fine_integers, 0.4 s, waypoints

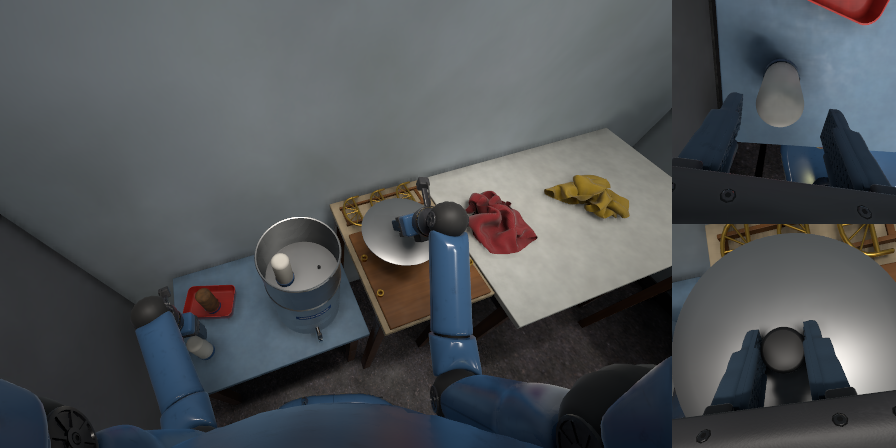R 569 -207 355, 55 15 -82, 27 -96 0, 33. L 356 393 149, 4 2 -100, 18 -98 -2, 66. Base. Camera 102 -4 1040, 57 -3 -82, -5 -100 0
56879,-20734,35521,-28960,-3936,-9048,3293,35562,39323,14950,-31084,-2824,-706,6565,0,0,0

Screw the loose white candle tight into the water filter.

56884,-20714,35566,-28961,-3937,-9055,2228,34152,39268,14799,-31045,-3142,-787,6565,7,12,0
